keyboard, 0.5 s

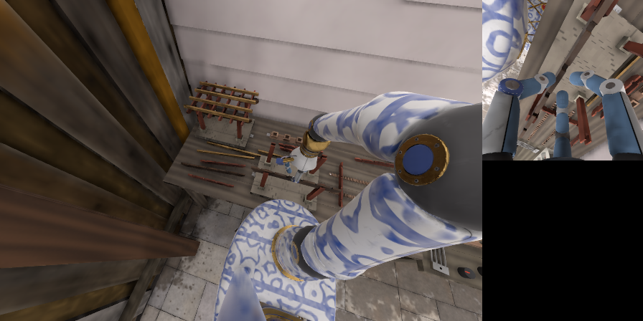R 207 588 270, -4 100 -8, 29 9 95, 23, tips 0 -19 146, 17 10 146, -17 9 146. Base. Camera 824, 0 87 49, 100 0 0

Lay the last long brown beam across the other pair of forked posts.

> a78 r24 w66 i1 q1 x1
